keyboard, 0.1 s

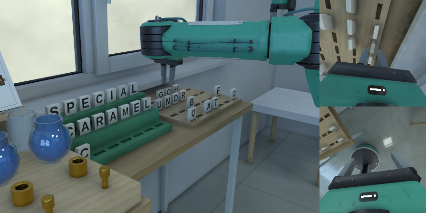R 500 104 1351, 0 100 0, 78 0 63, 110. L 38 317 1259, 0 100 1, -79 0 61, 28. Base. Camera 369, 1 32 95, 100 -2 0

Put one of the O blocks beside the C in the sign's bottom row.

L> f2
